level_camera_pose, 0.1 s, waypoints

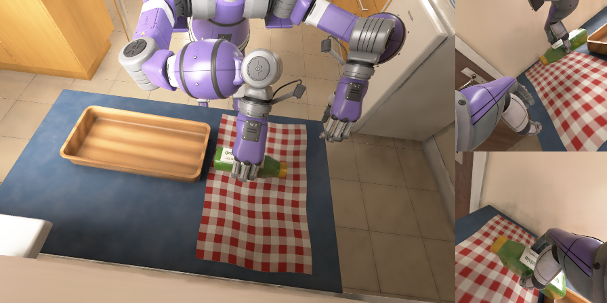R 76 483 236, 0 100 0, -18 0 -98, 45, tips 15 14 125, 21 73 125, 4 74 126, -13 74 122. L 285 477 350, 0 100 0, 20 0 98, 40, tips 15 -20 125, 21 -74 125, 4 -74 125, -12 -75 122. Base. Camera 597, 4 87 49, 100 -5 0
R519621309500600500482500402045t500500500i500500500m500500500r500500500 L571619338500600500520500598040t500500500i500500500m500500500r500500500 B500500500

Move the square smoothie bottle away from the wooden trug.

R519620309499600500483500401030t499522496i499487497m500493498r501496499 Li500499500m500499499 B484522520
